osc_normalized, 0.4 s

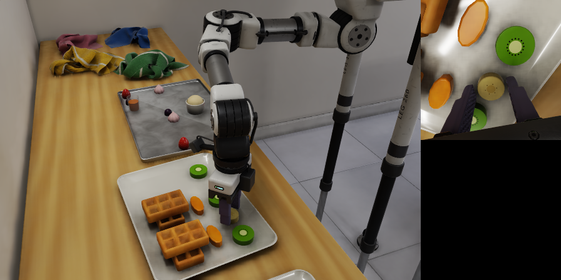R 659 368 27, 0 0 -100, -58 -81 0, 41. Base. Camera 799 929 583, -15 -82 -55, -98 19 -2

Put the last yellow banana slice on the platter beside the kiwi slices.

[-0.040, -0.252, 0.277, 0.003, -0.009, -0.102, 0.25, 0.000, 0.000, 0.000]
